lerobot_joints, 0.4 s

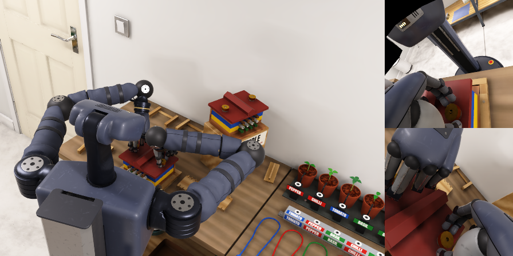R joints 93 29 -85 131 60 -101 99, 428 -51 111, 0 -1 -100, 100 -3 0, 30, tips 15 24 124, 24 70 125, 6 69 125, -10 40 65, -22 40 58. L joints 93 20 -87 75 126 -108 -108, 476 74 111, 0 0 -100, 98 18 0, 31, tips 15 -24 124, 24 -70 126, 6 -70 125, -10 -41 66, -22 -39 60. Torso joints 619. Base. Camera -672 -394 1153, 78 17 -61, 26 -96 7
{"right_j1.pos": 93.1, "right_j2.pos": 29.2, "right_j3.pos": -85.0, "right_j4.pos": 130.8, "right_j5.pos": 59.9, "right_j6.pos": -101.0, "right_j7.pos": 98.7, "right_grip.pos": 31, "right_thumb_x.pos": 14.6, "right_thumb_y.pos": 24.2, "right_thumb_z.pos": 124.3, "right_index_x.pos": 23.9, "right_index_y.pos": 69.6, "right_index_z.pos": 125.2, "right_middle_x.pos": 6.0, "right_middle_y.pos": 69.2, "right_middle_z.pos": 124.8, "right_ring_x.pos": -9.6, "right_ring_y.pos": 40.2, "right_ring_z.pos": 65.0, "right_little_x.pos": -21.7, "right_little_y.pos": 40.0, "right_little_z.pos": 58.1, "left_j1.pos": 92.7, "left_j2.pos": 20.1, "left_j3.pos": -87.5, "left_j4.pos": 74.8, "left_j5.pos": 126.5, "left_j6.pos": -107.8, "left_j7.pos": -107.8, "left_grip.pos": 33, "left_thumb_x.pos": 15.2, "left_thumb_y.pos": -23.6, "left_thumb_z.pos": 124.2, "left_index_x.pos": 23.8, "left_index_y.pos": -69.8, "left_index_z.pos": 125.9, "left_middle_x.pos": 6.3, "left_middle_y.pos": -69.9, "left_middle_z.pos": 125.3, "left_ring_x.pos": -9.9, "left_ring_y.pos": -40.7, "left_ring_z.pos": 65.8, "left_little_x.pos": -21.6, "left_little_y.pos": -38.6, "left_little_z.pos": 59.7, "t1.pos": 618.8, "forward.pos": 0.0, "left.pos": 0.0, "turn_left.pos": 0.0}

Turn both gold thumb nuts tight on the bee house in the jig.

{"right_j1.pos": 92.2, "right_j2.pos": 38.9, "right_j3.pos": -84.3, "right_j4.pos": 132.3, "right_j5.pos": 61.4, "right_j6.pos": -81.4, "right_j7.pos": 71.0, "right_grip.pos": 32, "right_thumb_x.pos": 14.8, "right_thumb_y.pos": 24.1, "right_thumb_z.pos": 124.3, "right_index_x.pos": 23.9, "right_index_y.pos": 69.6, "right_index_z.pos": 125.1, "right_middle_x.pos": 5.9, "right_middle_y.pos": 69.3, "right_middle_z.pos": 124.7, "right_ring_x.pos": -9.6, "right_ring_y.pos": 40.1, "right_ring_z.pos": 65.8, "right_little_x.pos": -20.7, "right_little_y.pos": 39.0, "right_little_z.pos": 59.4, "left_j1.pos": 92.0, "left_j2.pos": 27.8, "left_j3.pos": -86.4, "left_j4.pos": 81.3, "left_j5.pos": 128.0, "left_j6.pos": -93.9, "left_j7.pos": -87.4, "left_grip.pos": 33, "left_thumb_x.pos": 15.1, "left_thumb_y.pos": -23.5, "left_thumb_z.pos": 124.1, "left_index_x.pos": 23.8, "left_index_y.pos": -69.1, "left_index_z.pos": 125.9, "left_middle_x.pos": 6.3, "left_middle_y.pos": -69.8, "left_middle_z.pos": 125.2, "left_ring_x.pos": -10.1, "left_ring_y.pos": -40.8, "left_ring_z.pos": 65.9, "left_little_x.pos": -21.3, "left_little_y.pos": -38.7, "left_little_z.pos": 59.2, "t1.pos": 618.7, "forward.pos": 0.0, "left.pos": 0.0, "turn_left.pos": 0.0}
